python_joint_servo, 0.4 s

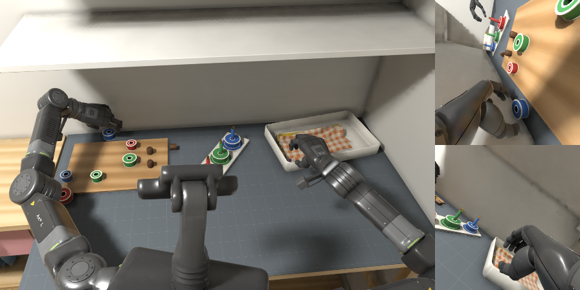R joints 99 67 -71 116 -126 33 -142, 626 -196 107, 54 30 -79, 69 38 61, 30, tips 15 24 124, 21 69 125, 4 69 125, -13 70 122, -28 72 109. L joints 102 52 -56 43 107 -80 -106, 704 464 46, 55 7 -83, -12 99 0, 60, tips 15 -9 125, 24 -84 125, 6 -84 126, -10 -40 66, -22 -39 60. Torso joints 99. Base. Camera -198 -105 855, 73 14 -67, 19 -98 1
right.servo_j([1.735, 1.166, -1.243, 2.023, -2.192, 0.575, -2.476])
right.gripper.move(0.030)
right.move_thumb(0.015, 0.024, 0.124)
right.move_index(0.021, 0.069, 0.125)
right.move_middle(0.004, 0.069, 0.125)
right.move_ring(-0.013, 0.070, 0.122)
right.move_little(-0.028, 0.072, 0.109)
left.servo_j([1.781, 0.900, -0.982, 0.742, 1.860, -1.403, -1.852])
left.gripper.move(0.060)
left.move_thumb(0.015, -0.009, 0.125)
left.move_index(0.024, -0.084, 0.125)
left.move_middle(0.006, -0.084, 0.126)
left.move_ring(-0.010, -0.040, 0.066)
left.move_little(-0.022, -0.039, 0.060)
torso.move(0.099)
base.move(0.000, 0.000, 0.000)

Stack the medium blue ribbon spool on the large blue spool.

right.move_index(0.021, 0.070, 0.125)
right.move_middle(0.004, 0.070, 0.125)
left.servo_j([1.759, 0.893, -0.975, 0.727, 1.863, -1.395, -1.896])
left.move_thumb(0.015, -0.010, 0.125)
